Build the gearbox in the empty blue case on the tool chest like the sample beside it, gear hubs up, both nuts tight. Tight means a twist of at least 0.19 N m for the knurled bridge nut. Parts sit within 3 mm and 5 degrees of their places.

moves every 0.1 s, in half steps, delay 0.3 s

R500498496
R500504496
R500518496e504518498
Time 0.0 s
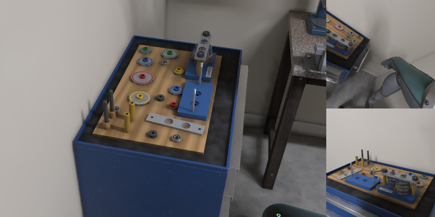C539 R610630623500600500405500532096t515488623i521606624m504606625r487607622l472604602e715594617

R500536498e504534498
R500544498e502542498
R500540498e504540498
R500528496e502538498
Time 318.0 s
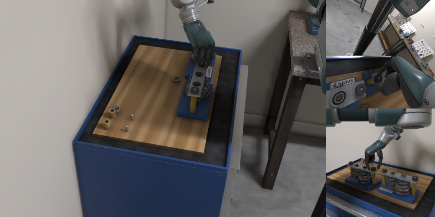C539 R538677534500600498559499419018t515524624i515570625m506543574r490540566l479539559e591608586

Rt501513496i502485495m500499498r500500499l500500499
Rt503528487i505471486m500500497r500500497l500500497
Rt505540479i508462477l501500497
Rt505539480i508463479m500500497r500500497
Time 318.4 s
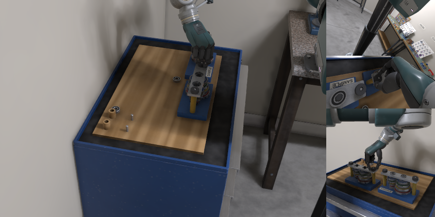C539 R538677534500600498559498419011t515529625i515565627m506544574r490541566l479539560e591608586

Rt505540480i508461478m500500497r500500497l501501498
R502498498i508461479m500500497l500500498
Rm500500497r500500497l500500498
Rm500500497r500500497l500500498
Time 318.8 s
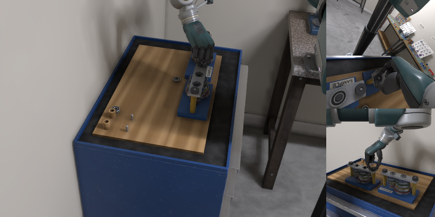C539 R538677534500600498559498419009t516530624i515564625m506544571r490541563l479539557e591608586

hold
Rt504540480m500500497r499501497l500501498
hold
Rm500500497l500501498
R502500496500504500500
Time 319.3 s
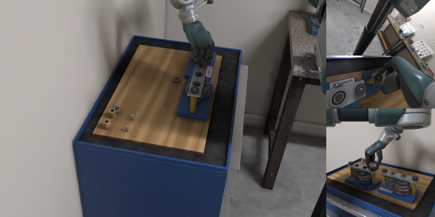C539 R538677534500600498559498419009t516530624i515564625m507544566r490541558l479540553e591608586

R502500496500520500500m500501498r500501499l500501499e514498507
R504498496500532500500
R502498496500526500500
R502500496
hold
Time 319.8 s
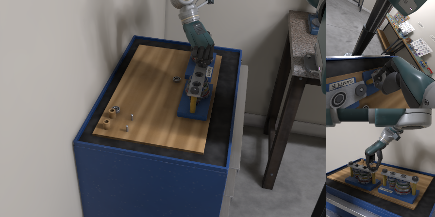C539 R538677534500600498554498416009t515530624i515564625m507544563r490541557l478541551e592608586

Rt509540480r500501499
R500498496
R496498494
R493498491
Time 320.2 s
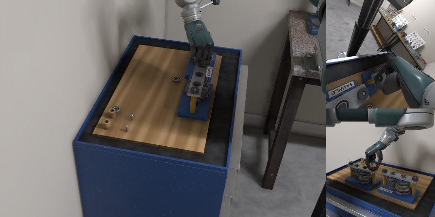C539 R538677534501600498544498410009t512530624i516564625m507545563r490542556l478542551e595608587

hold
hold
R491498491t509540480
R487498491
R489498491
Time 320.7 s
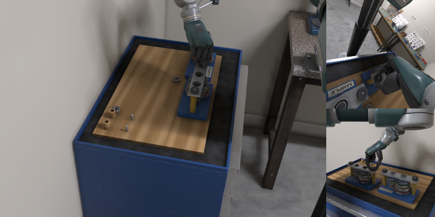C539 R538677534501600498544498410009t513530624i516564625m507545563r490543556l478542551e594608587

R496500494
Rt505526485i507470482
Rt505522487
Rt501481507i498511503m500499509r500498507l501498506
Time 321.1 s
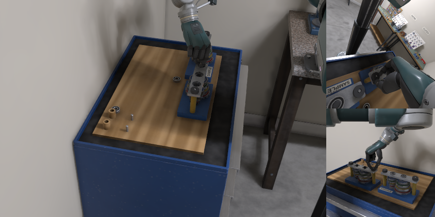C539 R535677532500600497544498410000t515544620i517553622m507545562r490543556l478542551e591608586

R508500503t502475507i498516503
R506500504t502472507i498521503
R506500504t503475504i499516501
R506500500t502494501i500499500m500500502r500500502l500500502
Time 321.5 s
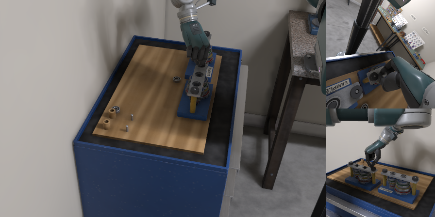C539 R535677532500600497544498410000t513550618i517554623m507545564r490542557l478541552e592608586

R510498499500492502500t500498500i500499500r500500502
R514498501500482502500t500502500i500498500m500500502r500500502l500500502
R516500505502476500500r500500502
R516500507502476500500t500501500m499500502e490494497
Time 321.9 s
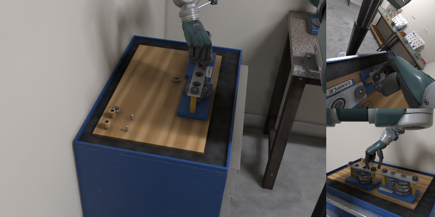C539 R537677534500600497544498410024t515520625i515573626m507544572r490541563l479540557e593608587

R510500505500486500500r500499501
R506498500
hold
hold
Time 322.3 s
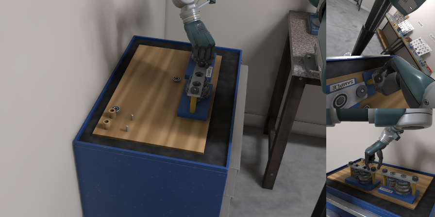C539 R539677535500600498557498418021t515522625i515571626m507544574r490541565l478540559e592608586

R500498496t500503499i500497499
R498500496t500504500i500496500
Rt500509500i500491500
Rt500511500i501489500
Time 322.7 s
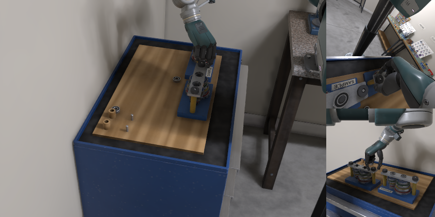C539 R540677535500600498558498419020t515522625i515571626m506544575r490540566l478540559e592608586

R502498496t500504500i500495500
Rt501505498i501494498m500500499r500500499
Rt501512496i502488496m500500497r500500497l500500498
Rt501517494i502483494l501500497
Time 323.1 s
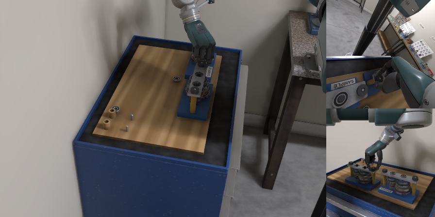C539 R539677535500600498558498419011t515529625i515565626m506544575r490540566l478540559e592608586

Rm500500497r500500497
Rt501518495i503483494m500500497r500500497l501501498
R500498496t501517495i503483494m500500497r500500497l500500498
Rm500500497r500500497l500500498
hold
Rm500500497r500501497l500501498
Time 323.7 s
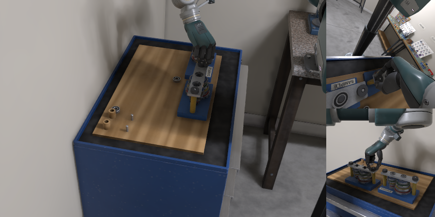C539 R539677535500600498558498419009t516530624i515564625m506544571r490540562l479540556e592608586

Rt501522493i503479493m500500497l500501498
R498500496t503534485i506467484
R496500494t504540480i507461479m500500497r500501499l500501498
R495498492t504541479i508460478
R493498489500498500500m500501498r499501499
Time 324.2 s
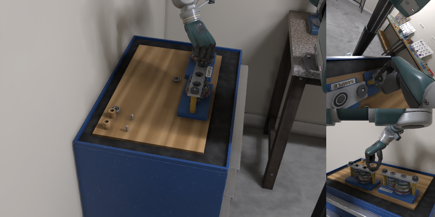C539 R539677535500600498558498419009t516530624i516563625m506544567r490540558l478541553e592608586

Rr499501499
hold
hold
hold
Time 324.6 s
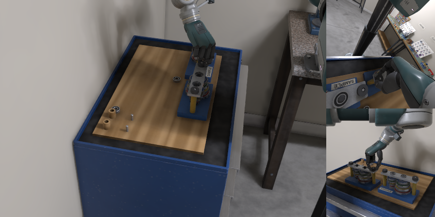C539 R539677535500600498558498419007t516532624i516563625m506544564r490541557l478542551e591608586

R493498491500518502500
R493498489500532502500
R493498489500526502500
hold
